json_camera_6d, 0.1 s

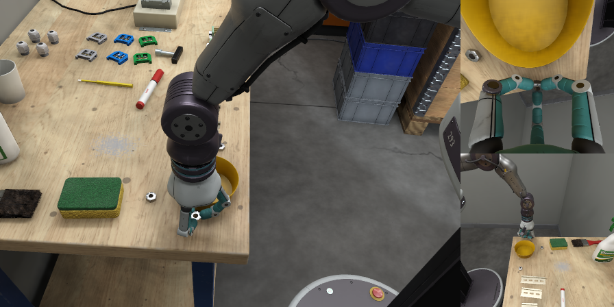R -55 104 599, -5 68 73, 68 56 -48, 12, tips 0 -13 110, 11 6 111, -11 6 111. Camera 544, 5 -68 -73
{"arm": {"position": [-0.055, 0.104, 0.599], "rotation": [0.734, -0.473, 0.487, 0.678, 0.558, -0.478], "gripper": 0.012, "thumb": [0.000, -0.013, 0.110], "index": [0.011, 0.006, 0.111], "middle": [-0.011, 0.006, 0.111]}}

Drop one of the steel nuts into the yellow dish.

{"arm": {"position": [-0.049, 0.074, 0.587], "rotation": [0.785, -0.429, 0.447, 0.618, 0.594, -0.515], "gripper": 0.000, "thumb": [0.000, -0.009, 0.108], "index": [0.005, 0.003, 0.106], "middle": [-0.005, 0.003, 0.106]}}
